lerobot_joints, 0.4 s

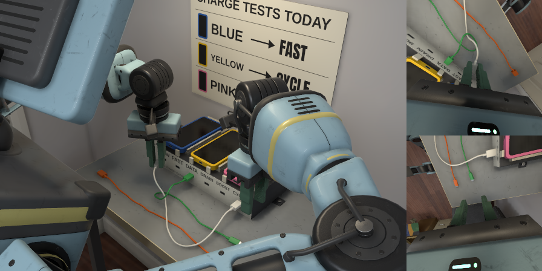R joints 148 48 -101 109 -71 93 -31, 477 -229 983, 0 -1 -100, 100 2 0, 33. L joints 131 21 -88 99 99 -94 110, 486 51 935, 0 0 -100, -53 85 0, 11. Torso joints 334. Base. Camera -10 -540 1476, 63 57 -52, 67 -74 0
{"right_j1.pos": 147.8, "right_j2.pos": 48.0, "right_j3.pos": -100.9, "right_j4.pos": 109.2, "right_j5.pos": -71.2, "right_j6.pos": 92.7, "right_j7.pos": -31.0, "right_grip.pos": 30, "left_j1.pos": 130.7, "left_j2.pos": 21.1, "left_j3.pos": -87.6, "left_j4.pos": 98.5, "left_j5.pos": 99.0, "left_j6.pos": -94.4, "left_j7.pos": 110.2, "left_grip.pos": 10, "t1.pos": 334.4, "forward.pos": 0.0, "left.pos": 0.0, "turn_left.pos": 0.0}

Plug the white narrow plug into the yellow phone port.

{"right_j1.pos": 147.7, "right_j2.pos": 48.0, "right_j3.pos": -101.0, "right_j4.pos": 109.3, "right_j5.pos": -71.3, "right_j6.pos": 92.6, "right_j7.pos": -31.0, "right_grip.pos": 30, "left_j1.pos": 130.5, "left_j2.pos": 16.4, "left_j3.pos": -86.7, "left_j4.pos": 94.9, "left_j5.pos": 98.5, "left_j6.pos": -94.9, "left_j7.pos": 97.7, "left_grip.pos": 0, "t1.pos": 335.7, "forward.pos": 0.0, "left.pos": 0.0, "turn_left.pos": 0.0}
